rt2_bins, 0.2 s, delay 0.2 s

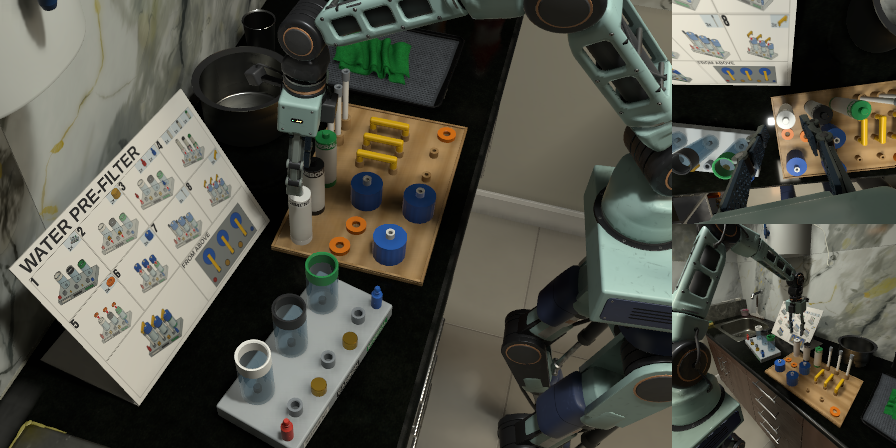R 585 6 184, 8 -1 -100, 1 -100 1, 56. Base. Camera 370 883 1082, 11 -65 -75, -98 -17 0

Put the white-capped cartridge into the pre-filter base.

0 128 128 128 128 128 128 151 128 128 128
